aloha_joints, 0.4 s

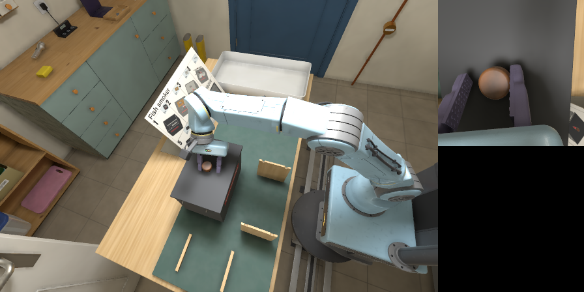R joints -19 41 -24 62 16 108 39, 650 184 227, -9 57 -82, 99 17 0, 47. Torso joints 460. Camera 464 389 785, 25 -45 -86, -94 -34 -9
[-0.331, 0.719, -0.427, 1.080, 0.274, 1.880, 0.689, 0.66, 0.460]

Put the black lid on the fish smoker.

[-0.316, 0.727, -0.422, 1.050, 0.259, 1.907, 0.685, 0.73, 0.460]
